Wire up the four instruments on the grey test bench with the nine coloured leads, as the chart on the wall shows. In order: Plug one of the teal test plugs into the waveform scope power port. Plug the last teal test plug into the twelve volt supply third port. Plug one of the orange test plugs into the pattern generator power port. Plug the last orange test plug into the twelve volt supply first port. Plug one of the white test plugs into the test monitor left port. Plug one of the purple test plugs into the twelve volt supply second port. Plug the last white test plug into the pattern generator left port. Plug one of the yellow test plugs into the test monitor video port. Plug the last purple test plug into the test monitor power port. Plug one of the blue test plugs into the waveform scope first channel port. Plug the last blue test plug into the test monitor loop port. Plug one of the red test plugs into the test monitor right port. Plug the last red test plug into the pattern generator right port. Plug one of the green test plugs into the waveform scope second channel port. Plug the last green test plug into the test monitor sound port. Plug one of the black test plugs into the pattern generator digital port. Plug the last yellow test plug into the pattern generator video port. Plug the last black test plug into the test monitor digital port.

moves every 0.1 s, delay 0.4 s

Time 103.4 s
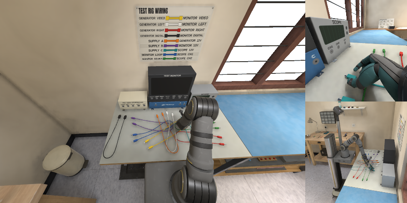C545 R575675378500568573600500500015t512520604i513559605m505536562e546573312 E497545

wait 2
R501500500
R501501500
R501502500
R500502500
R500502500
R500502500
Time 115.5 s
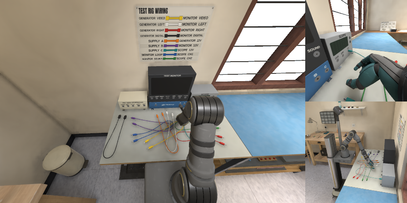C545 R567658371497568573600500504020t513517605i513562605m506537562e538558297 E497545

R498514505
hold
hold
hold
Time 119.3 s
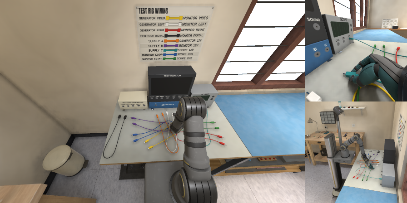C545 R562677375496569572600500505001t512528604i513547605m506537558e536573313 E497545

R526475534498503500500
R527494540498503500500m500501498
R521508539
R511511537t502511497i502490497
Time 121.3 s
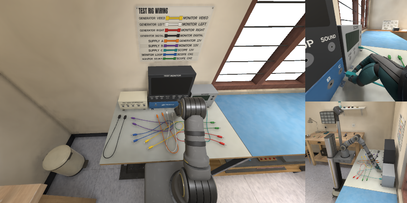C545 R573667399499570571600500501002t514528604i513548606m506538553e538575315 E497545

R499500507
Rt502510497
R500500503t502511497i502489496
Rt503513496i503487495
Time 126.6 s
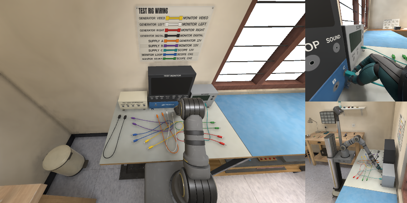C545 R572668402498568573600501502001t513528604i513548606m505536562e538577316 E497545

R498499500
R496500500m500500497
R495500501
R495500503
R495500504i508465477m500500498
R495500505
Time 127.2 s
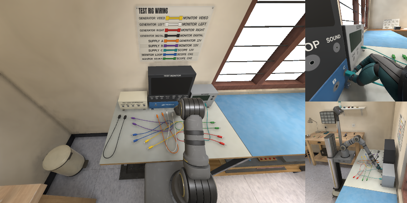C545 R572668402498568573600501502000t513530604i513548605m505537558e538577316 E497545

R495500506
R495500508t504533481m500501498
R495500509
R495501510
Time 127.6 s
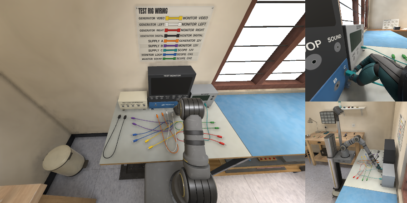C545 R571668402499568573600500501000t513531604i513548606m505537555e538578317 E497545

R495501510
R495501510
R494501510
R494501510
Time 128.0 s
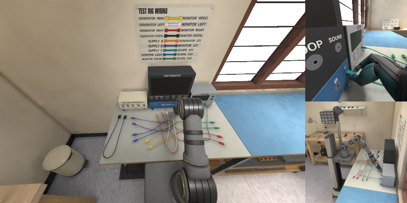C545 R571668403499568573600500501000t512531603i513549606m505538553e538578317 E497545

hold
hold
hold
hold
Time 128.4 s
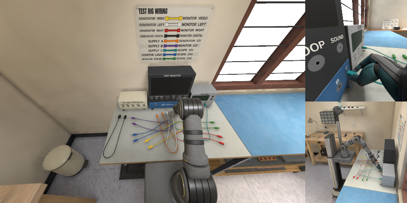C545 R571667404499568573600500501000t510532603i513550606m505538553e538579318 E497545

hold
R497502504t509531482i509462475
R498502501
R499502499
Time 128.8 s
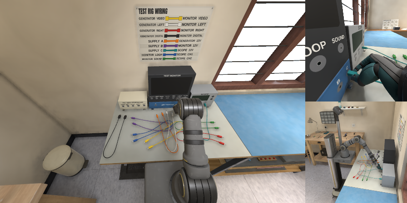C545 R571667405499568573600500501000t508533602i513551606m505538553e538579318 E497545

R499501498500499500500
R499501498
hold
R499501499
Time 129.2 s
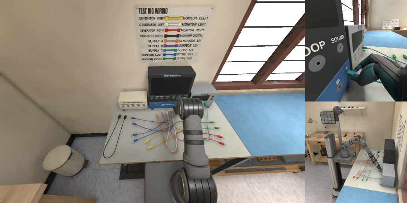C545 R572667404499568573600500501000t510533603i513550606m505538553e538578317 E497545

hold
hold
R500500500t503518493i504478491
Rt499500500i500500501
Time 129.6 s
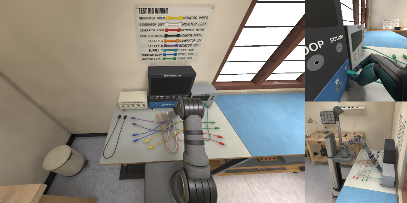C545 R572668403499568573600500501000t511533603i513550606m505538553e538578316 E497545

R500500501t500499500i500501500
Rt500499499i500501499
Rt501498500i500501499
R501498498t501498500i500502499
R501487489t502491501i500507499m500499503
R499475479t502488501i500510499m500500504
R486469471500499500500i500507500m500498505
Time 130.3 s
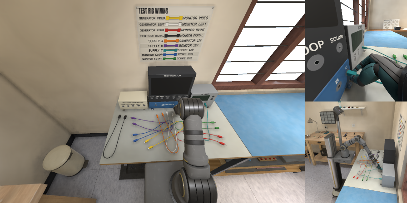C545 R572668403499568573600500502002t510530603i513553606m505538553e538578317 E497545

R471469468500498500500m500499506
R456474468500497500500m500500505
R448480469500496500500i500499500
R443487470500496500500
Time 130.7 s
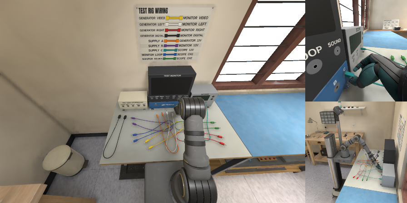C545 R571662399498568573600500502015t512521604i513561605m505537556e538571311 E497545

R441492470500496500500m500500501
R440496471500496500500
R440500470500495500500
R440504470499495500500
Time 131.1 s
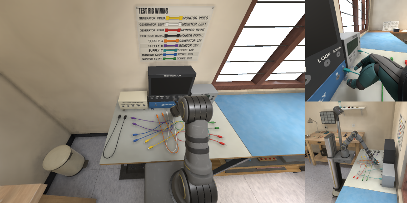C545 R557654388496568573600500506019t512518604i513562606m505537561e533562301 E497545

R441508471499495500500
R445512473499496500500
R450515476500496500500
R459518483500497500500
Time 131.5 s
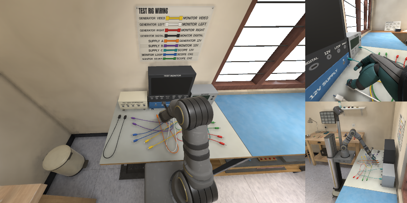C545 R536653378492567573599500511019t512518604i513562606m505536562e527559296 E497545

R470520491500498500500
R482521501
R492519507
R497513507
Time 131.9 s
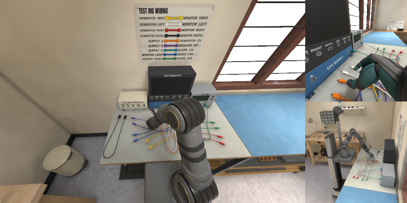C545 R517657369488568573599500516019t512518604i513562606m505536562e520561297 E497545

hold
hold
hold
hold
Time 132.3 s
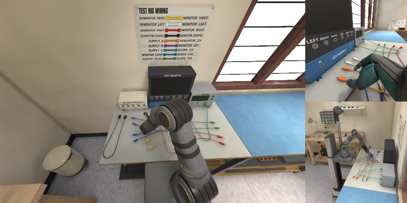C545 R510664369488568572599500517019t512518604i513562606m505536562e517566301 E497545

hold
hold
R502499501
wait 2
R501500500
hold
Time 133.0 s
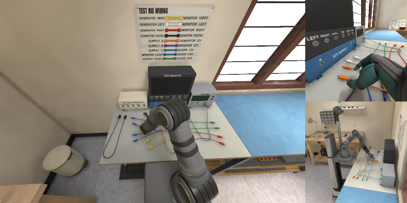C545 R510665369487568572599500517019t512518604i513562606m505536562e516566302 E497545

hold
R501505510500498500500t500501500i500497499
R502510520499497500500t501508499i501491498m500500499
R503515528499496500500t500501500i500498500m499500500
R504517528499496500500t501508499i501493499m500500499
R503517522500496500500t500498501i499503501m500500501
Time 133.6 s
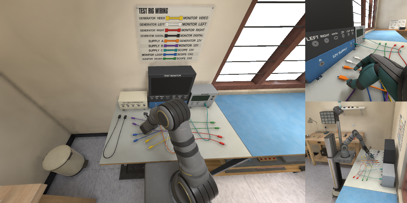C545 R510665370487568572598500518018t512518604i513561605m505536562e516567302 E497545

R502516514
R501515507
R501515503
R501512501
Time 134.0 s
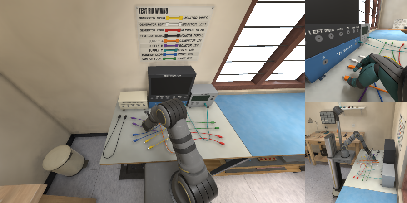C545 R511671379484569571598500522010t513523604i514555605m505536562e516572308 E497545

R501508500
hold
R500501500
hold
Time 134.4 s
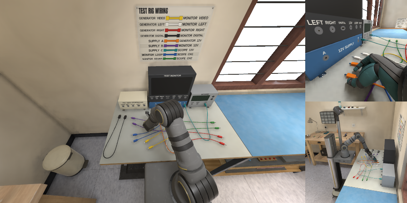C545 R511676381483569571597500523015t513520605i513559605m505536563e515577311 E497545

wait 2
R501500500t500504500i500497500
Rt500506500i500495500
Rt500506500i500495500
Rt500505500i500494500
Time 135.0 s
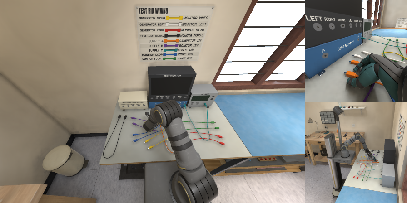C545 R511677381483569571597500523015t513520605i513559605m505536563e515577311 E497545

Rt500505500i501494500
Rt500505500i501494500
Rt500505500i501494500
Rt499504499i500496499
